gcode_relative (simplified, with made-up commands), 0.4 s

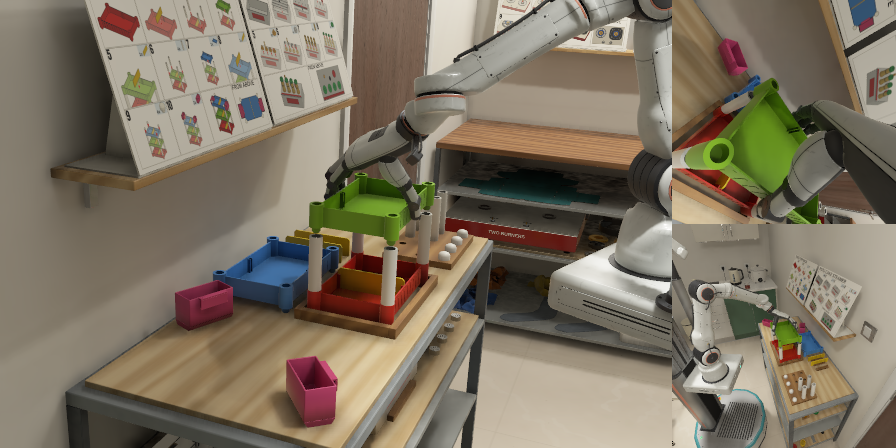R 482 361 218, 16 -37 -92, 92 39 0, 136, tips 21 -15 173, 30 160 169, 6 155 176, -17 154 171, -40 148 145. Base. Camera -497 1471 667, 66 -68 -31, -71 -71 3

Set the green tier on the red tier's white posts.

G91 G1 X-0.4 Y-0.3 Z-7.3 A0.0 B0.0 C0.0 S136.0
M100 (thumb) 0.0 -1.3 -0.1
